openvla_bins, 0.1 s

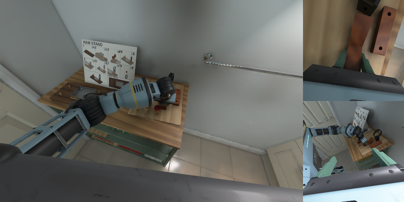R 341 16 194, -78 -6 63, 52 -61 59, 110. L 79 12 632, 9 34 94, 97 19 -16, 40. Base. Camera 529, 0 -64 -77

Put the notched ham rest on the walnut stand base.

128 128 128 128 128 128 255 127 125 125 128 128 128 69 128 128 128
